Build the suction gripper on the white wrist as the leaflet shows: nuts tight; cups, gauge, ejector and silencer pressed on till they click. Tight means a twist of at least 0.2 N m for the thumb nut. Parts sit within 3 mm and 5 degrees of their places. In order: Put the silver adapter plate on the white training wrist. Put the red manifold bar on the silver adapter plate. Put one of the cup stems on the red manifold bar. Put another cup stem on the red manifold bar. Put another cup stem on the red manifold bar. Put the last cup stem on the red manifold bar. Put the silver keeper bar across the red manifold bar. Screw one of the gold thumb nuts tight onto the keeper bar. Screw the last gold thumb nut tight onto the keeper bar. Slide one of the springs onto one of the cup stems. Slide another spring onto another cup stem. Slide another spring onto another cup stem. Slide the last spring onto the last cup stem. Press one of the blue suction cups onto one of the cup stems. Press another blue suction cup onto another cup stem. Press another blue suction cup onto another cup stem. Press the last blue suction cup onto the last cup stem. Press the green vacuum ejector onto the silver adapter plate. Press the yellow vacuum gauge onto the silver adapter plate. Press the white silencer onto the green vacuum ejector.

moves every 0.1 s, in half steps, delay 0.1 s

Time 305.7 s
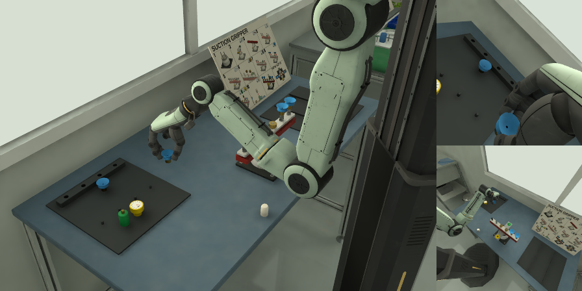C535 R465697521499600500407499537025t520535648i531579650m508580649r487551568e555676464

R589468544500504497500
R591468539500504497500
R593468535500504497500
R593468530500506497500
R595468523500506497500
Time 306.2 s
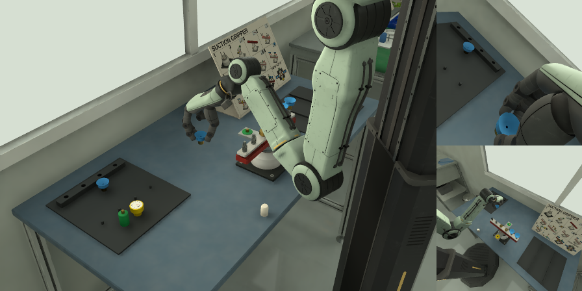C535 R490688531499600500409499541025t520535648i531579650m508580649r487551568e560676462

R597470516500504497500
R600470510500504497500
R599472503500504497500
R595478499499504499500
R578490498t501531488
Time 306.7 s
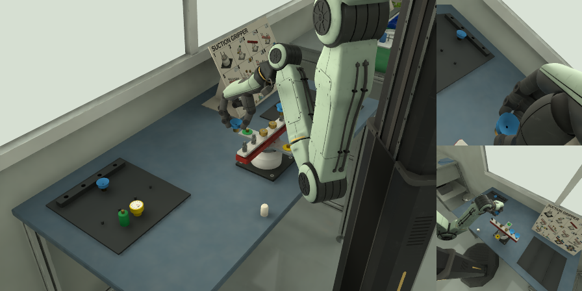C535 R517680533498600501410498544025t520535648i531579650m508580649r487551568e562676458

R557502498499502496500
R533510498499502496500
R513512499
R503510500
hold
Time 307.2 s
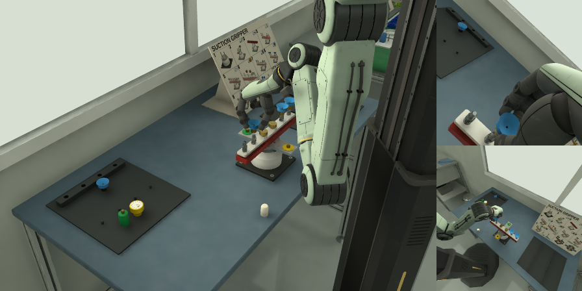C535 R526682533500600500411500545025t520535648i531579650m508580649r487551568e562676455

R500500500
hold
hold
R500504500503500500500
R501508499506500500500
R500512497
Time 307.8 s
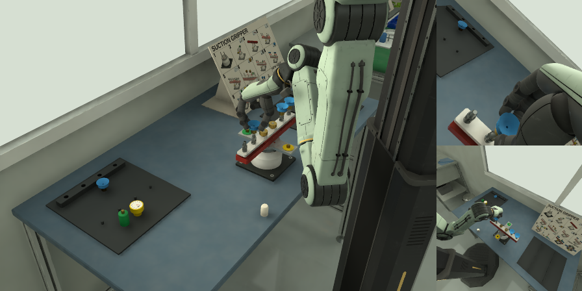C535 R526683533500600502411499545025t520535648i531579650m508580649r487551568e562676453

R500514500
R500516500
R500516500
R500514500
R500512500
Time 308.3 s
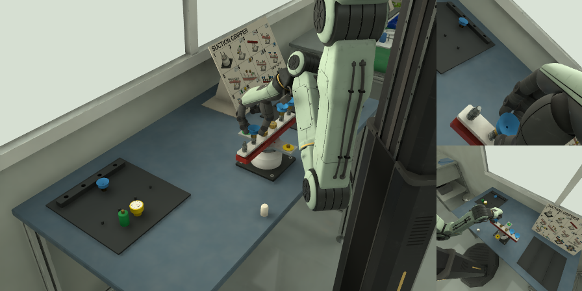C535 R526687533500600502411499545025t520535648i531578650m508580649r487551568e563676450

hold
hold
R499502501
R500496500
R500496500
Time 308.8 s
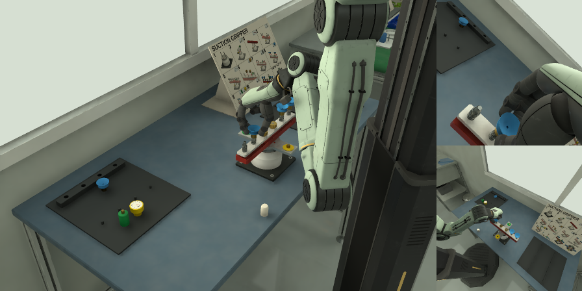C535 R526687533500600502411499545025t519535648i531578650m508580649r487551568e563676450

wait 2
Rt501516496i498492498m500491497
R500498500t500499500i500499500m500499500
Ri500501500m500501500
hold
Rt500501500i500501500m500501500
Rt500500499i500501500
Rt500496500i500505500m500504500r500500501
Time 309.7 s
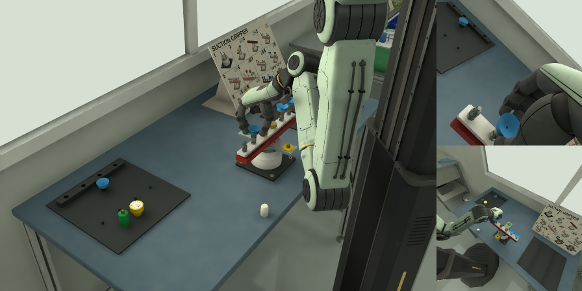C535 R526686533500600502411499545030t519532648i532581650m508582650r487551568e563676450

Rt500491500i499509500m500509500r500498506
Ri499507500r500499506
R500496500t500496501i499503500m500503500r500499507
R500476500m500498500r500499506
R497456503t500499500m500498500r500499505
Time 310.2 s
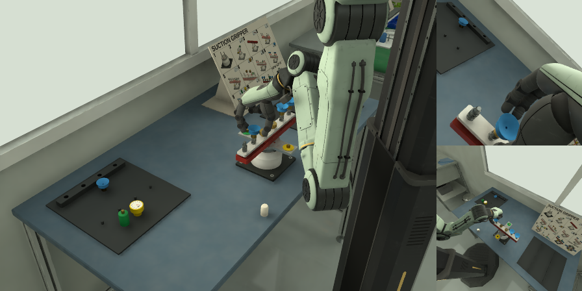C535 R526684533500600502411499545046t519524649i531588650m508589650r487549576e562676452

R481454517500496503500r500499503
R460464533500490503500
R435480547499484501500
R416492556500480503500
R408502553501478504500t500501500
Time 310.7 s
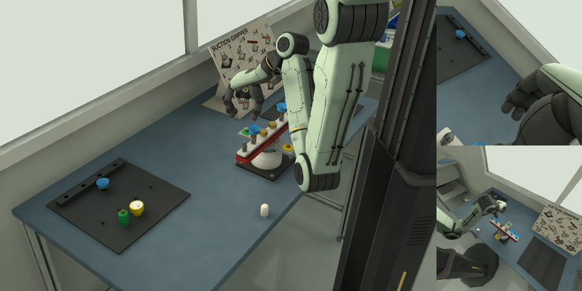C535 R512676542498600502406498535046t519523648i530588650m508588650r487548579e559675472

R402510544501476504500
R400516530501474504500
R399522515501474504500
R398528497502474506500
R399532480501474504500
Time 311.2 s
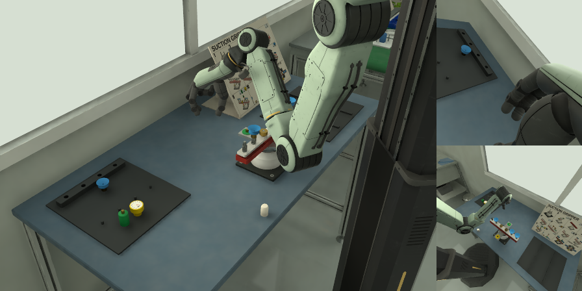C535 R484681549496600501401496511045t519524648i530588650m508588650r487548579e549672485

R404534465501474504500
R409534455501474504500
R415536447500476503500
R417536443500476503500
R417534440501478501500
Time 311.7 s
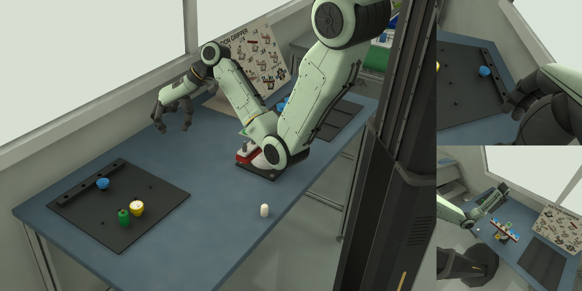C535 R459690536495600500401495486045t519524648i530588650m508588650r487548579e540670485

R417534437500478500500
R417534437500478500500
R416532441500478500500
R411530448500476500500
R406530455500476500500
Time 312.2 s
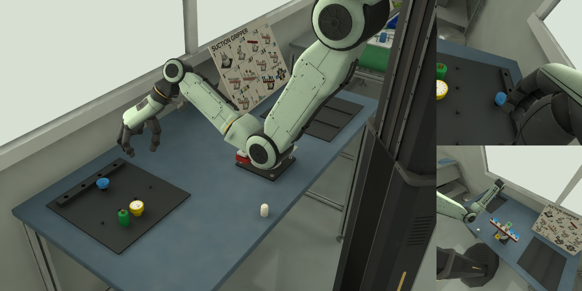C535 R435699520497600499406497465045t519524648i530588650m508588650r487548579e528667485

R406528466501476499500
R407526476501478499500
R417528485501482499500
R432530493501484499500
R458526497501490501500
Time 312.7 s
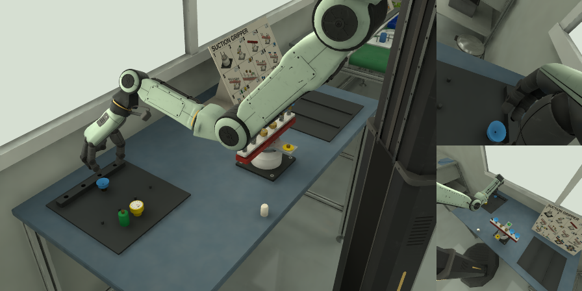C535 R411707514501600500415501447045t519524648i530588650m508588650r487548579e508654491

R482522500500496503500
R497514500
hold
R503502500501500501500
R500502500
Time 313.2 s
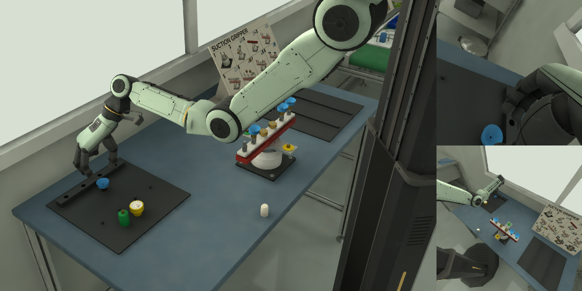C535 R409710514500600500416500446045t519524648i530588650m508588650r487548579e506653492

hold
hold
R501520501
R501540501
R501550499
R500548500t500501500i500498500m500498500
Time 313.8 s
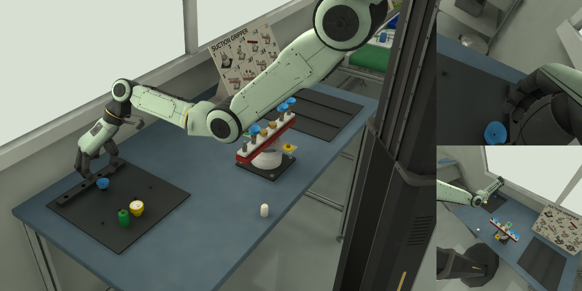C535 R409716514500600500416500446045t519524648i530588650m508588650r487548579e505653492

R500534500t500505500i500494500m500495500
R500518500t500508500i500491500m500492500
Rt500510500i500490500m500490500
R500502500t500510500i500494500m500493500
Rt500499500i500499500m500500499
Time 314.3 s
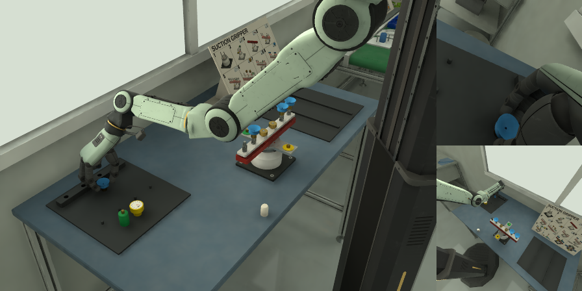C535 R409722514500600500416500446030t519530649i531579651m508580650r487548579e505652492

Rt501512497i499493498m500495497r500500499
Rt503525492i498487496m499488495r500500496
Rt504534488i498483494m499484494
Rr500500496
Rt504533488i498482494m499483494r500500497
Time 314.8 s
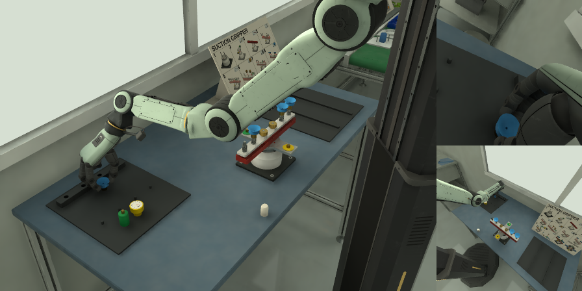C535 R409723514500600500416500446026t519533648i531578650m508579649r487548576e505652492

R501494499t504530490i497483495m500485495r500500497
R501474499t503523493i498487496m500488496r500501497
R506452500500502500500r500501497
R521442500500506500500t503524493i497486496r500501497
R538442501500508500500t504528491i497484495m500487495r500501497
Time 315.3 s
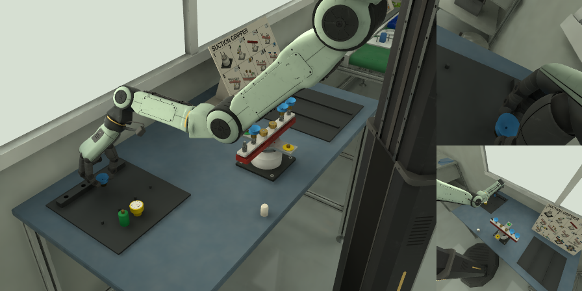C535 R409717514500600500416500446025t519533648i532578650m508578650r487549571e507653491

R549446502499512499500t504533488i497482494m500484494
R561454502499516499500r500501498
R571458501499518499500t505533488m499484493r500502499
R579458502499518499500i496482494
R585454502500520497500
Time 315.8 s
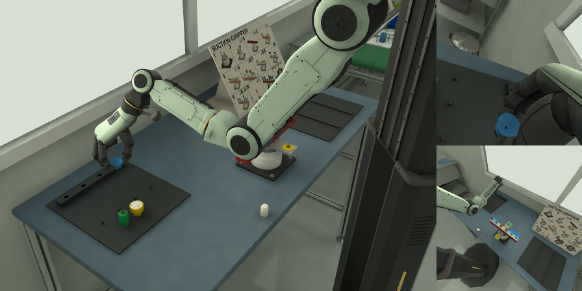C535 R424702514499600500410499457025t518534648i532577650m508578650r487551567e520663486

R591452503500522497500
R593450503499524499500
R586454501497522497500
R576460502499518496500
R561468502500516497500
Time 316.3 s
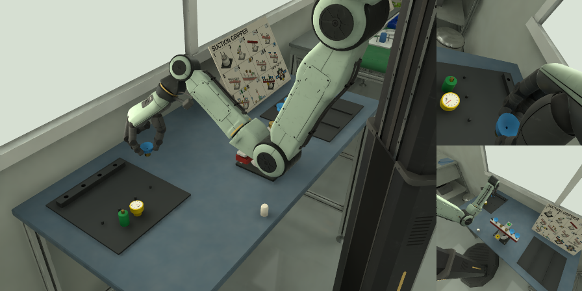C535 R450688515499600500402499479025t519534648i531577650m507578649r487552567e539672478

R545476503500512497500
R527486503
R508494501499502499500
hold
hold
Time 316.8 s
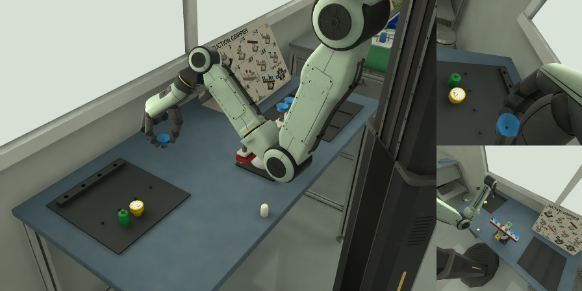C535 R459683515499600500401499486025t519534648i531577650m507578649r487552567e542673476

hold
B496500500
B486500500
B473500500
R508496501500500500500 B462500500
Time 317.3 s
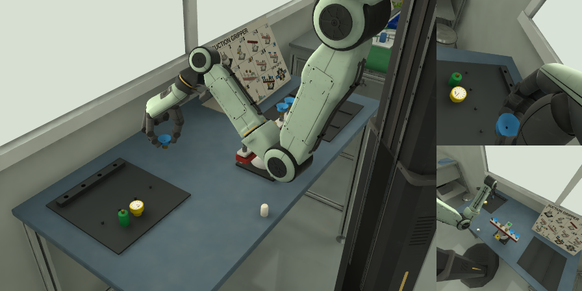C535 R462684515500600500401500486025t519534648i531577650m507578649r487552567e548673477

B454500499
B449500499
B447500500
B449500500
Rt507533488i496481493 B455500500
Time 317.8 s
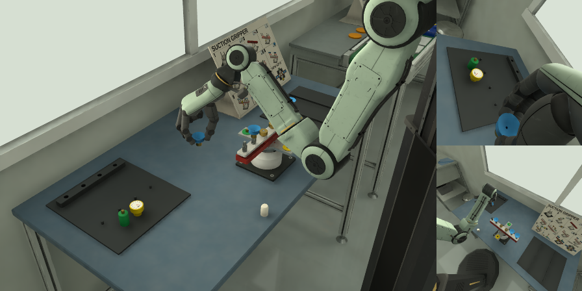C535 R490683518500600500401500486025t519534648i531577650m507578649r487552567e575673480

B463500500
B474500500
B486500500
hold
hold
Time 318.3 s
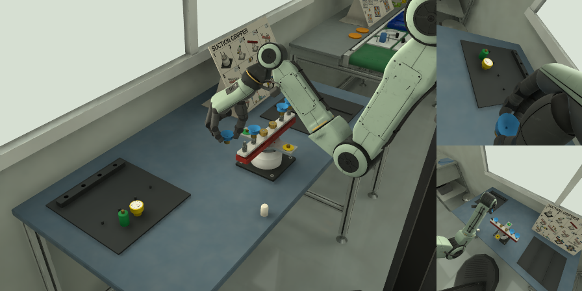C535 R505683520500600500401500486025t520533648i530578650m507577649r487552567e588673481

R497502500
hold
hold
hold
Rt504533488m500485494
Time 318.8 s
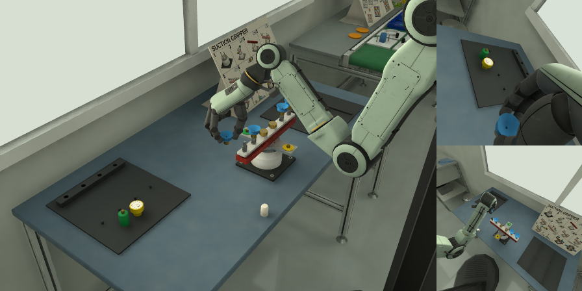C535 R505683520500600500401500486025t520533648i530578650m507577649r487552567e587673481

hold
hold
R503498500
R515488502500508500500
R529478506500516500500
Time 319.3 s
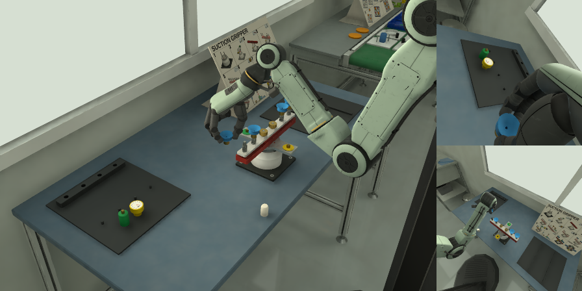C535 R505683520500600500401500487025t519533648i530578650m507577649r487552567e588673481

R542476508500522500500
R550484509500526500500
R546498510500524500500
R536510508500518500500
R520516504500512497500
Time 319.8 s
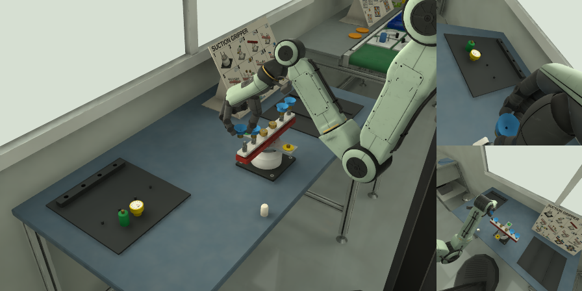C535 R517679522499600500400499508025t519533648i530578650m507577649r487552567e596675475

R507514502
R503508500
hold
R500500500
hold
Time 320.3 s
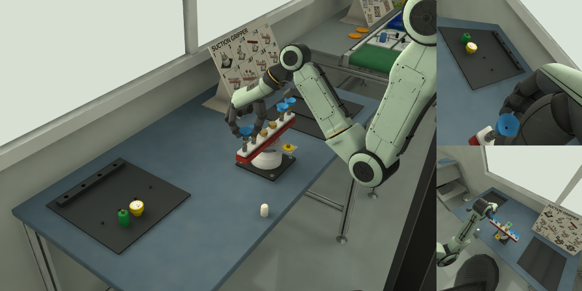C535 R519682523501600500401501512025t519533648i530578650m507577649r487552567e597675474

hold
hold
R497504500497500503500
R496510501
R496514501497500503500
R497514500
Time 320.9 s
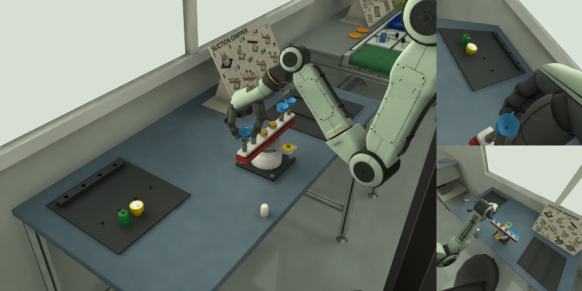C535 R518684523499600498401499512025t519533648i530578650m507577649r487552567e598675474

R500514500
R500516500
R500516500
R500512500
Rt503533488m500486495
